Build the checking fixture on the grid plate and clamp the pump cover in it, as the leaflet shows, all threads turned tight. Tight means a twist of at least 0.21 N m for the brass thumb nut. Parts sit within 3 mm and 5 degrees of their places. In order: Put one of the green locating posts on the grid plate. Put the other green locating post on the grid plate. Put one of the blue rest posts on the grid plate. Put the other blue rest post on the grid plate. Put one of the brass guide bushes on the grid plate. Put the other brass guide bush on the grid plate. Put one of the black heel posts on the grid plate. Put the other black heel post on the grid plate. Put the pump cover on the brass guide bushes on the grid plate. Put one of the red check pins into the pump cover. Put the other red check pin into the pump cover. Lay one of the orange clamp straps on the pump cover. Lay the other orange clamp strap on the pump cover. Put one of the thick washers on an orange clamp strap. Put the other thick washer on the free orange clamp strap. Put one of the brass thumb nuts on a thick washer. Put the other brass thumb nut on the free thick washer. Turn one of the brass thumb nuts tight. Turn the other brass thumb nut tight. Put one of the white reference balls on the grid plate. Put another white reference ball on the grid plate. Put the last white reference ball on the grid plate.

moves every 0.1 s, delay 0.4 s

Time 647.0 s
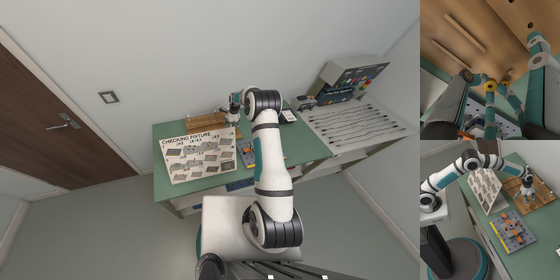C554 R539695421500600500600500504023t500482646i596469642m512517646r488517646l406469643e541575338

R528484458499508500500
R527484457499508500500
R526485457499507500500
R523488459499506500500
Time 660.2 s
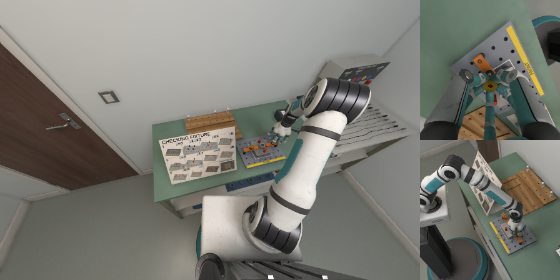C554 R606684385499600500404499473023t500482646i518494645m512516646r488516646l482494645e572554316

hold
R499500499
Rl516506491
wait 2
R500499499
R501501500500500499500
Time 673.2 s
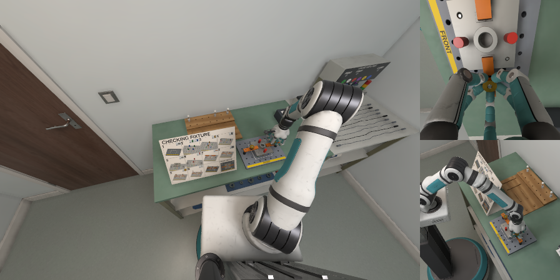C554 R606691385500600500577500564022t500481645i518493645m512514645r489516645l481493645e573557319

R500498499500553500500
R500498499500552500500
R500498499500552500500
R500498499500552499500
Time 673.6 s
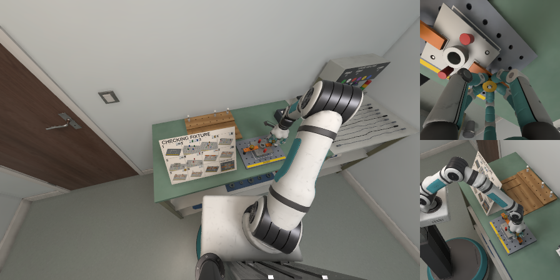C554 R606691385500600500600500491022t500481645i518494645m511515645r489516645l481493645e573557319

R500498499500552499500i486505492l516506491
R500498500500553500500
R500498500500553500500
R500498500500539500500
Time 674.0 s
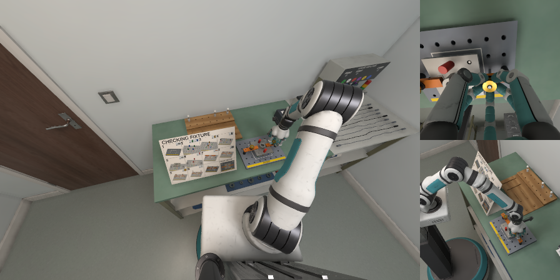C554 R606691385500600500563500423022t500481645i518494645m511515645r489516645l481493645e573557319

R500498500500517500500
hold
hold
R500498500501499499500t500508496i490503495m492491494r505489494l512504494
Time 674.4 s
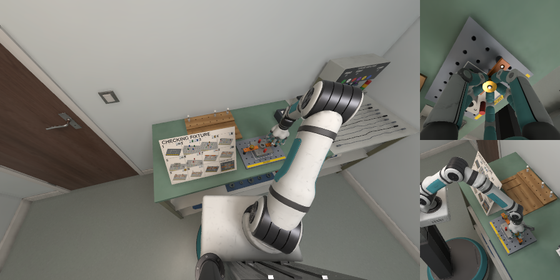C554 R606691385500600500499499400022t500481645i518494645m511515645r489516645l481494645e573557319

R500498500501497499500t500502499i497501499m498497499r501497499l504501499
R500498500500495500500t500499500i501500500m501500500r500501500l499500500
R500498500500490500500
R500499499500474500500t500499499m500500499r500500499
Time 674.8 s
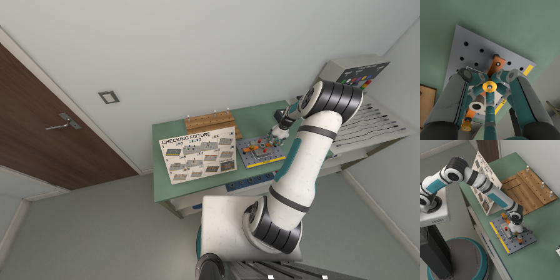C554 R606691385500600499474499403022t500481645i518494645m511515646r489516645l481494645e573557320

R500499499500457500500i501499499m500500499r500500499l499500499
R500499499500449500500t500498500m500500499r500500499
R500499499500448500500i501499500
R500499499500448501500t500500501
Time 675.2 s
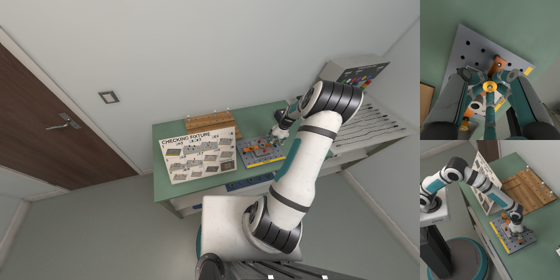C554 R606691385500600500479500402026t500480645i519494645m512516646r488518646l480493646e573557319

R500499499500447501500
R500499499500447500500
R499499498500448500500
R499499498500448500500t500500499
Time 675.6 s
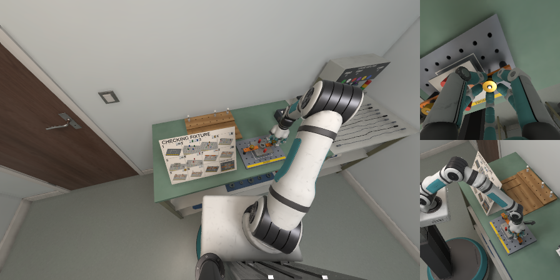C554 R606690385501600500541500409028t500478645i520493644m513517646r487518646l479493645e573557319

R500499499500448500500
R500500499500448500500
R500500499500448500500
R500499499500447500500
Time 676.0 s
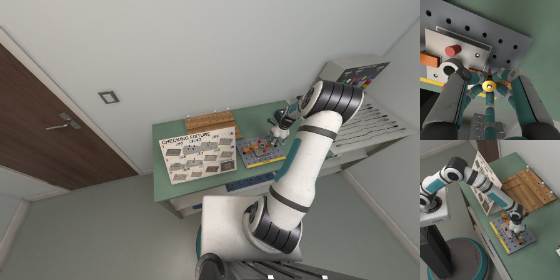C554 R606690385500600500597500475028t500478646i520493645m513517645r487518645l478493645e573557319

R500499499500447500500
R500499499500448500500
R500499499499448500500
R500499499499448500500
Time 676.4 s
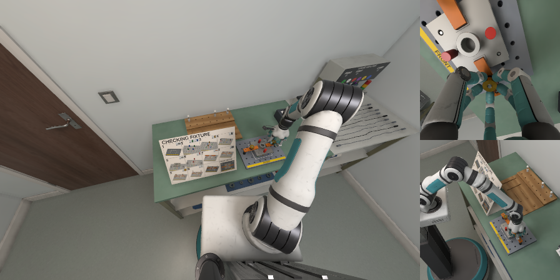C554 R606691385500600500586500551028t500478645i520493645m513517645r487518645l478493645e573557319

R500499499500448501500
R500499499500448501500
R500499499500447500500
R500499499500447500500
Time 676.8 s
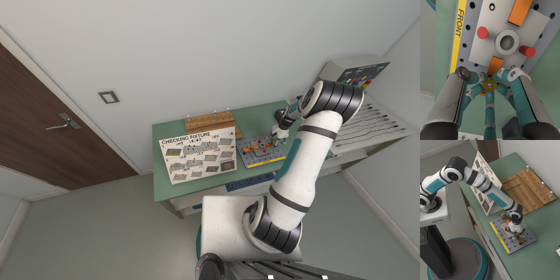C554 R606690385500600500534500594028t500478645i520493645m513517645r487518645l478493645e573557319

R500499499500448500500
R500499499500448500500
R500499499500448500500
R500499499500448500500m501500500
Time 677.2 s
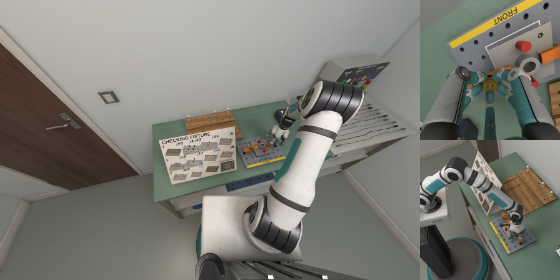C554 R606690385500600500448500585028t500478645i521493645m513517646r487518645l478493645e573557319

R500499499500448500500
R500499499500447500500
R500499499500447501500
R500499499500448501500m500499500
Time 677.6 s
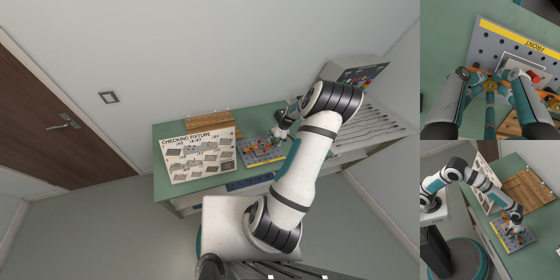C554 R606690385500600499403500523028t500478645i521493645m513517646r487518645l478493645e573557319

R500499499501462500500m500501500r499501500
R500499499501483500500t500499500i501500500l500500501
R500499499500496500500
Rt500498501i502500501m501502501r499501501l499499501
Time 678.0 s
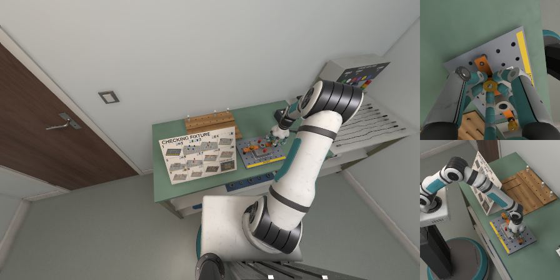C554 R606690385500600499415500447028t500478645i521493645m514518646r487518645l478493645e573557319

Rt500497502i503499502r499502501l499499501
R500499499500501500500t500500502i499501502m499498501r501499501l502500501
R500499499500502500500t500503501i497501501m497497501r502497501l504501501
R500499499500503500500t500505500i495502500m497496500
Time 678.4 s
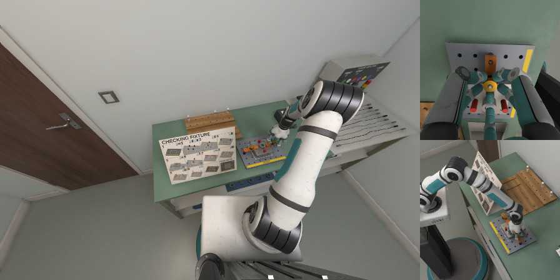C554 R606690385500600500439500421030t500477645i521493645m514518646r486519645l478493646e573557319

R500499499500506500500t500502499i497501499m498498499r501498499l503501499
R500499499500519500500t500504498i493502496m495494496r504494496l507503496
R500499499500537500500t500508496i487504493m492489493r508489493l513505493
R500499499501548499500t500512494i482506489m488484489r511485490l519506489
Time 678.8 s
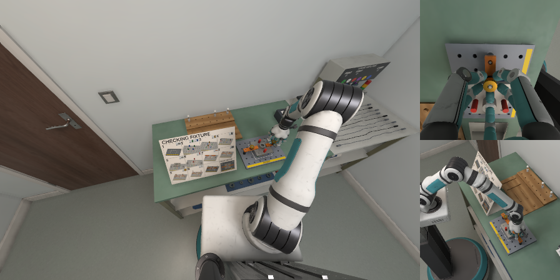C554 R606690385500600500437500422029t500478647i521493647m513518647r487518647l480493647e573557319

R500499500501552499500t500511494m488485489l519505489
R500498500500553500500i483507490r510485490
R500498500500552500500m487486489
R500498500500552500500
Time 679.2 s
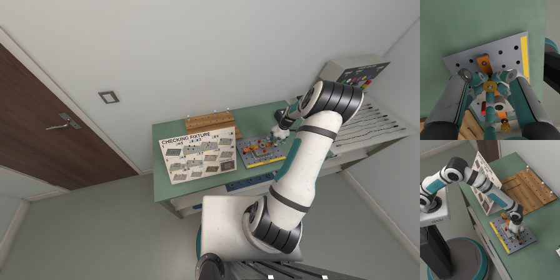C554 R606691385500600499417499444024t500481646i518493646m512516646r488517646l481494646e573557319

R500498500500553500500
R500498500500553500500
R500498500501552499500
R500498500501552499500
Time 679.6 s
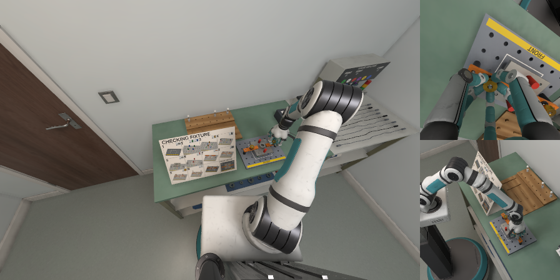C554 R606691385500600500404500529023t500481645i518493646m513515646r489516645l482494646e573557319

R500498500500552500500
R500498500500553500500
R501498500500553500500m486487490
R501498500501552500500
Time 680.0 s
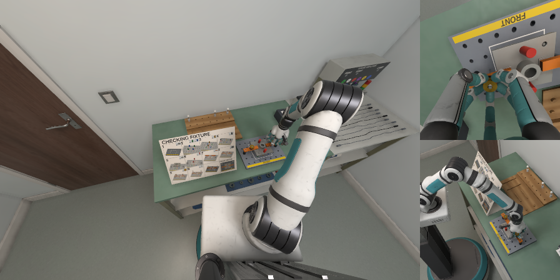C554 R606691385500600500445500583023t500481645i518493646m513515646r489516645l482494646e573557319

R501498500501552499500
R501498500500552499500
R501498500500553500500
R501498500501553500500
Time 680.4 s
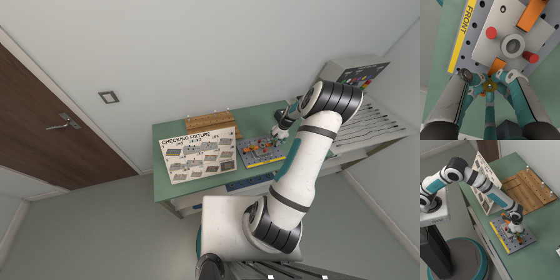C554 R606691385500600499521501598022t500481645i518493646m512515646r489516645l482494646e573557319

R501498499501552500500
R501498499500552500500
R501498499500553500500
R500498499500553499500
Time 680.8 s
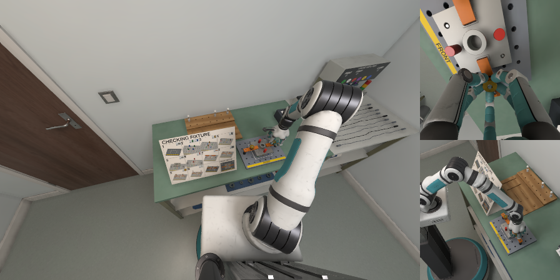C554 R606691385500600500589500545022t500481645i517493646m512515646r488516645l482494646e573557319

R500498499500552499500
R500498499500552500500
R500498499500552500500
R500498499500552500500
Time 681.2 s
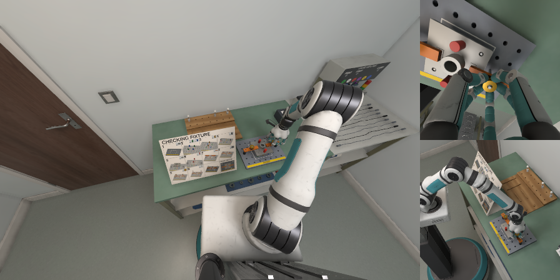C554 R606691385500600500595500469022t500481645i517493646m512515646r488516645l482494646e573557319

R500498499500553499500t500511494i484508490r511487491l518506489
R500498499500553499500
R500498499500546500500
R500498499500526500500
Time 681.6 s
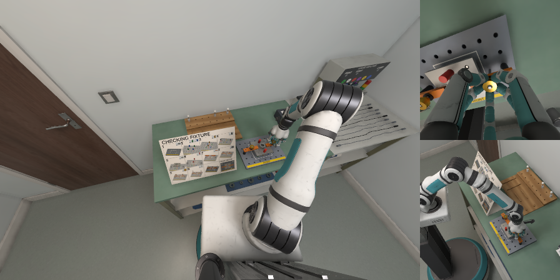C554 R606691385500600500554500416022t500481645i517494646m512515646r488516645l482494646e573557319

hold
hold
hold
hold
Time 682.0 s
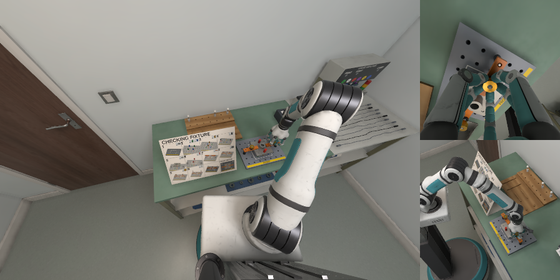C554 R606691385500600500476499403023t500481645i517494646m512515646r488516646l482494646e573557319

hold
R499497499
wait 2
Rt500507496i489505494m491491493r507491494l512504493
R500497499501498500500t500502499i497501499m498498499r502498499l503501499
R500497499501496500500t500499500i501500500m500501500r500501500l499500500
R499497499500491500500
R499498499500474500500t500499499i501500499m500500499r500500499l500500499
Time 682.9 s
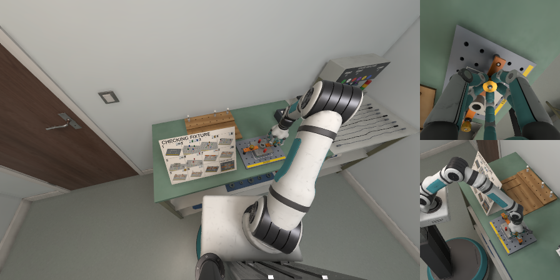C554 R606691385500600499474499403023t500481645i517494646m512515646r488516646l482494646e573557319

R500499499500457500500m501500499r500500499l499500499
R500499499500449500500t500498500i502499500m502501500r498502500l498499500
R500499499500448500500m502501500l498499500
R500499499500448500500i501499500m501501500
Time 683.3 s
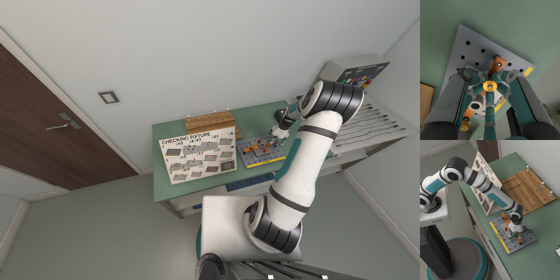C554 R606690385500600500481500402026t500480646i519494646m513517647r487518646l480493647e573557319

R500500499500448500500t500498501i502499500m501502500l498500500
R500500499500447500500t500498501l498500500
R500499499500447500500t500498501
R500499498500448500500i502499500
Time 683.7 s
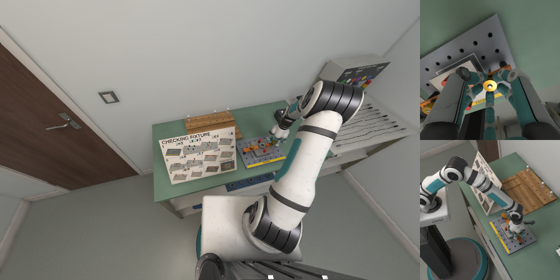C554 R606690385500600500550500413030t500478645i521493646m514518646r486519646l479493646e573557319

R500499498499448500500m500501500r500501500
R500499499499448500500t500499500
R499499500500448501500
R499499499500448501500
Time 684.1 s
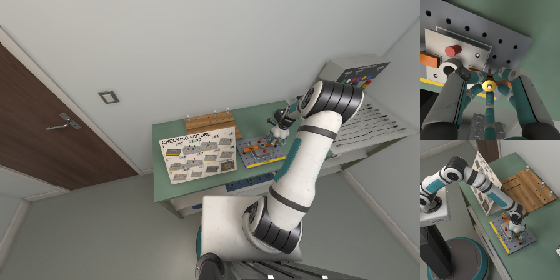C554 R606690385501600500597500475033t500476646i523493646m515520646r485520646l477493646e573557319

R500499499500447500500
R500499499500447500500
R500499499500448500500
R500499499500448500500
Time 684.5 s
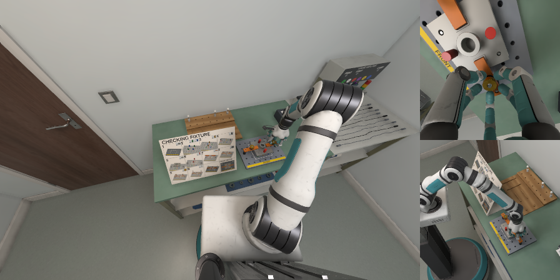C554 R606690385500600500586500551034t500475646i524492646m515520646r486520646l476493646e573557319

R500499499500448500500
R500499499500448500500
R500499499500448500500
R500499499500447500500
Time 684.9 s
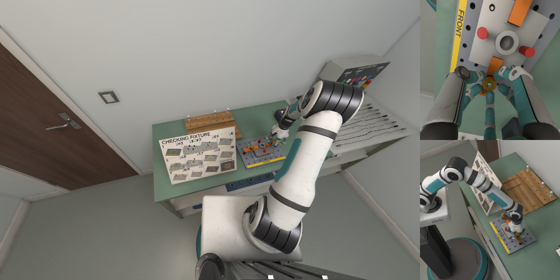C554 R606690385500600500524500597034t500475646i524492646m515520646r486521646l476493646e573557319

R500499499500447500500
R500499499500448500500
R500499499500448500500
R500499499500448500500
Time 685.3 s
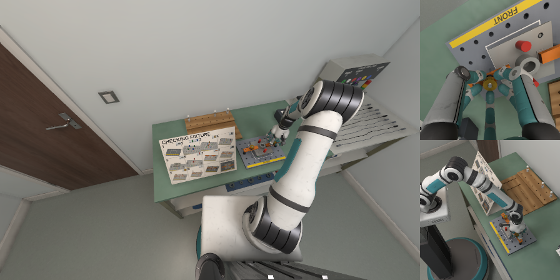C554 R606690385500600500457500590034t500475646i524492646m515520646r486521646l476493646e573557319

R499499499500448500500
R499499499500448500500
R500499499500447500500
R500499499500448500500
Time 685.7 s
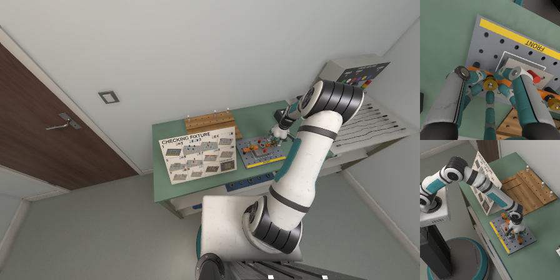C554 R606690385500600500403500523034t500475646i524492646m515520646r486521646l476493646e573557319

R500500499500462500500
R500499499500482500500
R500499499
hold
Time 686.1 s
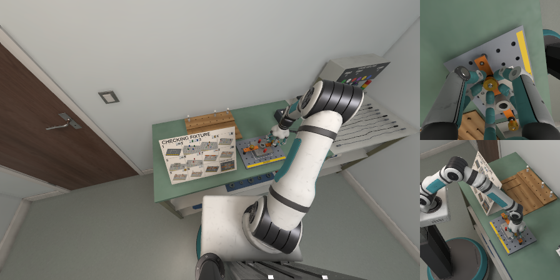C554 R606690385500600500415500447034t500475646i524492646m515520646r486521646l476493646e573557319

hold
hold
hold
R500500499
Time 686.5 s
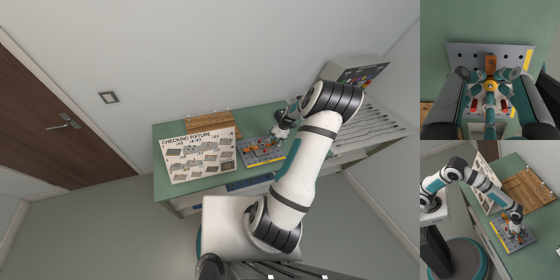C554 R606690385500600500439500421034t500475646i524492646m515520646r486521646l476493646e573557319

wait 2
Ri501500500r499500500
R500499499500501500500t500503500i498501500m498497500r501497500l503501500
R500499499500502500500t500504500i497501500m497496500r502497500l504501500
R500499499500504500500t500504500r503497500l504501500
R500499499500509500500t500504500i497501500m498497500r503497500l504501500
R500499499500526500500i497501501m500499500l502501500
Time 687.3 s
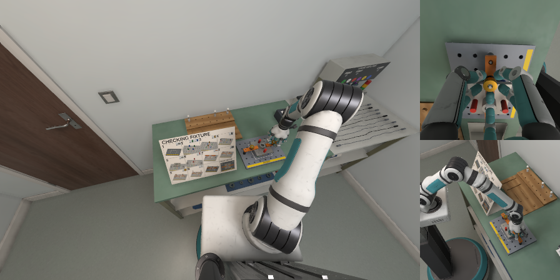C554 R606691385500600500439500421035t500475646i524492646m515520646r485521646l476493646e573557319

R500499499500543500500i498501500m498497499r501498499l503501499
R500500499500551500500t500505497i493502496m493492495r505492495l509502495
R500500499501552500500t500510494i487504491m489487490r508487491l516504491
R500499499501552499500t500512493i485505491m487485489r510485490l517505490
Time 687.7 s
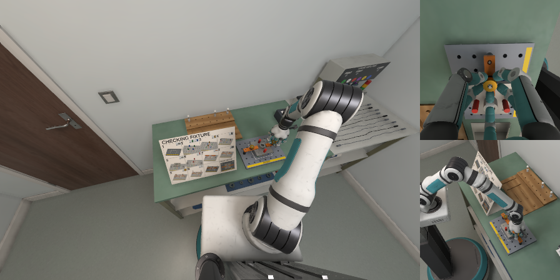C554 R606691385500600500435500424027t500479646i522493646m513517647r487518646l480493646e573557319

R500498499500553500500l517505490
R500498499500553500500
R500498499500552500500
R500498499500552500500
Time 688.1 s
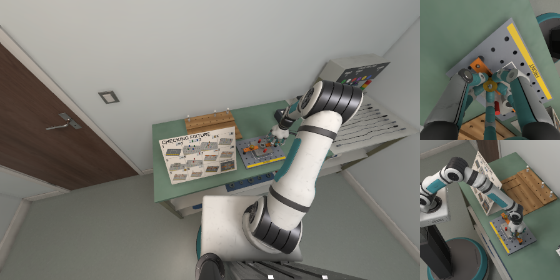C554 R606691385500600500401500487023t500481646i519493645m513515646r489516645l482494646e573557319

R500498499500553500500
R500498499500553500500
R500498499500552500500
R500498500500552500500
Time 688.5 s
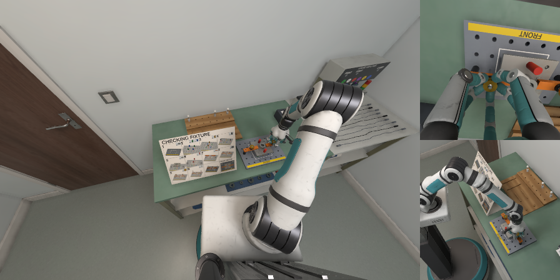C554 R606691385500600500416500554022t500481646i518494645m512515646r489516645l482494645e573557319

R500498500500552500500
R500498499500552500500t500512493m486487489
R500498499500553499500
R500498499500553499500
